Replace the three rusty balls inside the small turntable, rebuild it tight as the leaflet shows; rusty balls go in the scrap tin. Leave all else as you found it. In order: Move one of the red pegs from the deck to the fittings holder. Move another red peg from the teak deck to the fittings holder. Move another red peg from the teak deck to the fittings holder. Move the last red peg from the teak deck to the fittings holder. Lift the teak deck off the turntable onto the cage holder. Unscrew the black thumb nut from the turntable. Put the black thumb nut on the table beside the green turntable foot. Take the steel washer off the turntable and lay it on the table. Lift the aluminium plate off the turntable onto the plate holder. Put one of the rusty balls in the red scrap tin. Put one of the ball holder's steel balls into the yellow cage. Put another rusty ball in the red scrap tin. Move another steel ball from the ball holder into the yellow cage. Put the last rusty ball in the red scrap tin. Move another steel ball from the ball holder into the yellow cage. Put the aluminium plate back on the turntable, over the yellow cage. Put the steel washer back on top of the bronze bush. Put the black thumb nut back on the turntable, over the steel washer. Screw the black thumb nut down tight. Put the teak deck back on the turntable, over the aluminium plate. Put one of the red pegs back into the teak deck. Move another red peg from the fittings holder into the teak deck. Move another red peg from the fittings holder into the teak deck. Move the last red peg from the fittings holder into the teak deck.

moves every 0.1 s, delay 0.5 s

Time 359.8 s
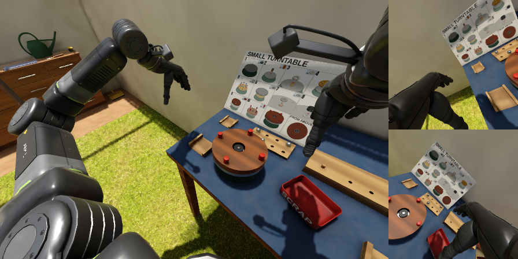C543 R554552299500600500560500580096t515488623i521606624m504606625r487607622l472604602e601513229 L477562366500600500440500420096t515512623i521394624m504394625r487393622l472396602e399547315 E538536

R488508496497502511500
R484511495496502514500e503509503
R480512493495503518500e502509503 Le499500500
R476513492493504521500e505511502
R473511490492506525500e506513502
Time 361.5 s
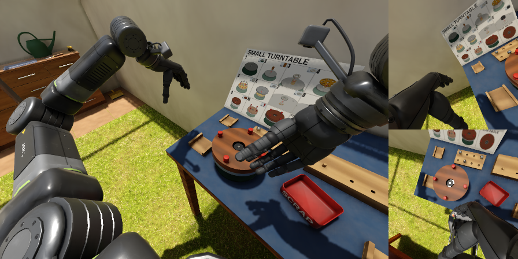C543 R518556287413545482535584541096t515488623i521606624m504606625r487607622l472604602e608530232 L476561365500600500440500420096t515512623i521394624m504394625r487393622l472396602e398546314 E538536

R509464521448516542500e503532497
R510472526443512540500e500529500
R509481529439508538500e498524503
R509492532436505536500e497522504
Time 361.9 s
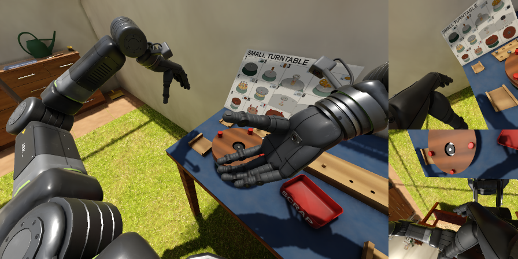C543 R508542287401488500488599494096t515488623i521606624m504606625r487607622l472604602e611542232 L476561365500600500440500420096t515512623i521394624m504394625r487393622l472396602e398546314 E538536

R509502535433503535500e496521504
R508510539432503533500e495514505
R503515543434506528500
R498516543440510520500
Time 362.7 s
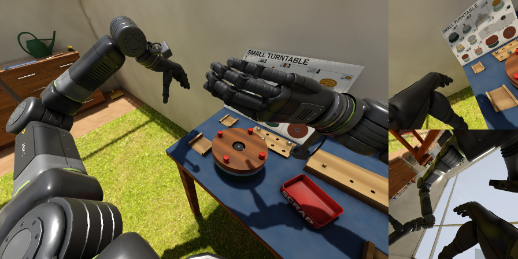C543 R515528311442478579428469438096t515488623i521606624m504606625r487607622l472604602e611560232 L476561365500600500440500420096t515512623i521394624m504394625r487393622l472396602e398546314 E538536

R505526515457521510500e489471511
R508526510459523509500e489470509
R511526504462525508500e488471508
R513526499465527507500e488473507
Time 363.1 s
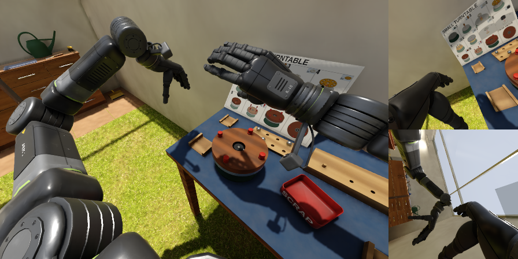C543 R515536327454530584434425491096t515488623i521606624m504606625r487607622l472604602e608552237 L476561365500600500440500420096t515512623i521394624m504394625r487393622l472396602e398546314 E538536

R515524494469528506500e488474506
R516522490472528505500e486473506
R518519487474528504500e486474505
R519516485477528502500e486477505
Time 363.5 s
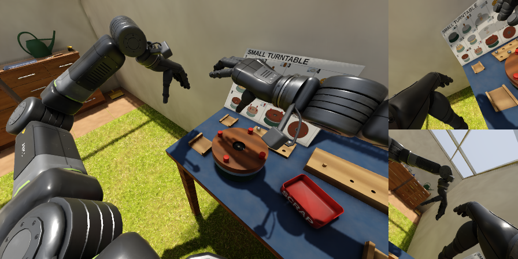C543 R517548334468569565450429550096t515488623i521606624m504606625r487607622l472604602e604542240 L476561365500600500440500420096t515512623i521394624m504394625r487393622l472396602e398546314 E538536

R520514482480528501500e487479504
R519511481483527499500e488480504
R518508480485525498500e487482503
R517505481487523498500e488484503
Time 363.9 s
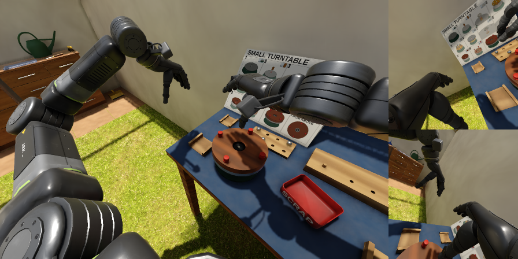C543 R523559332479590539481457588096t515488623i521606624m504606625r487607622l472604602e600533242 L476561365500600500440500420096t515512623i521394624m504394625r487393622l472396602e398546314 E538536

R516505481489521497500e489487503
R515501483492519497500e490486501
R513500483493517496500
R511499485494515497500
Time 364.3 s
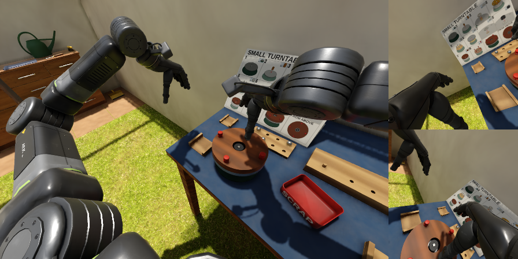C543 R529565326486597521512480597096t515488623i521606624m504606625r487607622l472604602e596525243 L476561365500600500440500420096t515512623i521394624m504394625r487393622l472396602e398546314 E538536

R509498487495512497500
R508499490497509498500
R506498492498506498500
R503498494499504499500
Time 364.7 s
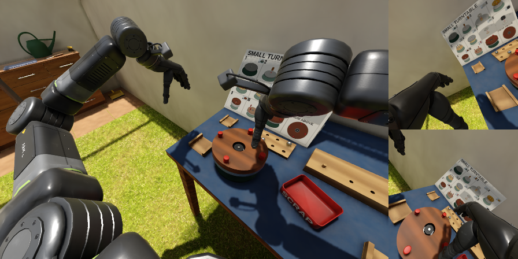C543 R537567318494600507543496590096t515488623i521606624m504606625r487607622l472604602e593520243 L476561365500600500440500420096t515512623i521394624m504394625r487393622l472396602e398546314 E538536

R501499497499502499500
R500499498
hold
hold
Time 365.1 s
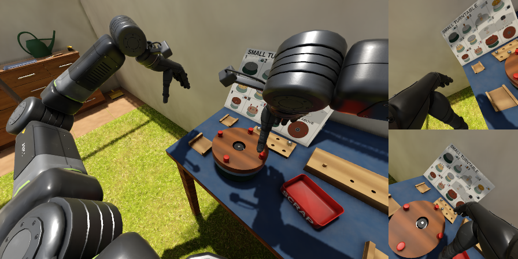C543 R541567313499600501558500582096t515488623i521606624m504606625r487607622l472604602e590516243 L476561365500600500440500420096t515512623i521394624m504394625r487393622l472396602e398546314 E538536

hold
hold
R501498498
R501498497
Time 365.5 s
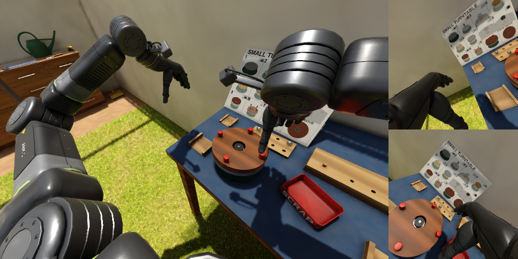C543 R541567312500600500561500580096t515488623i521606624m504606625r487607622l472604602e590515243 L476561365500600500440500420096t515512623i521394624m504394625r487393622l472396602e398546314 E538536

hold
R500499498
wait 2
E493501
E471504
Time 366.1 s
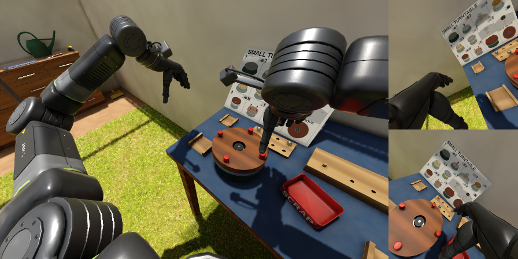C543 R542567312500600500560500580096t515488623i521606624m504606625r487607622l472604602e590515243 L476561365500600500440500420096t515512623i521394624m504394625r487393622l472396602e398546314 E538536

E438509
E408513
E392515
E399514
E426510
hold
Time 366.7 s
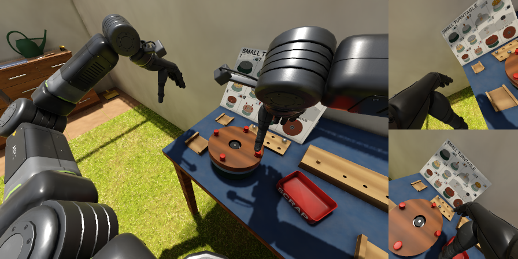C544 R537566314500600500556500583096t515488623i521606624m504606625r487607622l472604602e589515248 L469560364500600500444500417096t515512623i521394624m504394625r487393622l472396602e394546309 E535536

hold
hold
hold
hold
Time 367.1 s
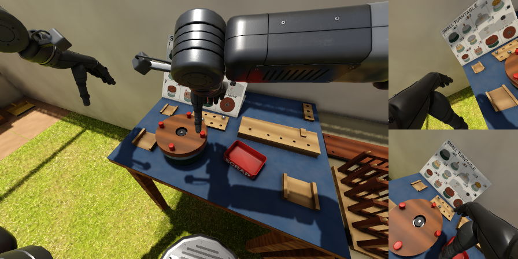C548 R503565322500600500523500597096t515488623i521606624m504606625r487607622l472604602e575513279 L421559344500600500477500403096t515512623i521394624m504394625r487393622l472396602e371544266 E514539

hold
hold
Rm500498500
Ri498500500m500481499r500489501l500498501
Ri496500500m500456485r500458494l502476507
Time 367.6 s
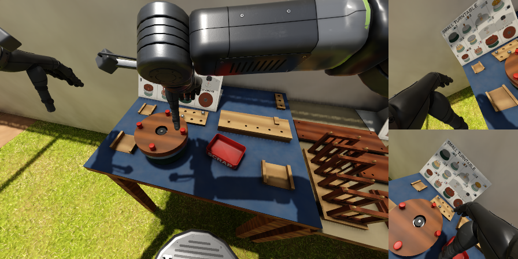C549 R488564321500600500509500600096t515488623i521606624m504606625r487607622l472604602e566513289 L405558332500600500492500400096t515512623i521394624m504394625r487393622l472396602e366544247 E506540

Ri495500500m502445462r502437467l506446496
Rm502460457r503450448l507439468
Ri498500500m502483470l505462455
Rl501489465
Rm500499494l500500486
Ri500499500m500500495r500501495l500502494
R501504499t500506502i500494502
